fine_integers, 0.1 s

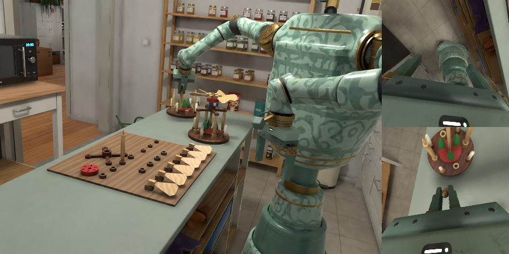R 198 -755 164, -11 -39 -91, -96 29 -1, 15. L 298 163 160, -1 0 -100, 0 -100 0, 110. Base. Camera 848 793 504, -40 -86 -30, -91 39 10
19822,-75470,16438,16598,-22360,3617,1519,29783,16300,15994,-31402,-4,140,11000,0,0,0

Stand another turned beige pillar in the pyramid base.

15779,-79084,15647,15144,-23247,3299,1285,29807,16317,15973,-31397,-2,144,11000,1,3,0
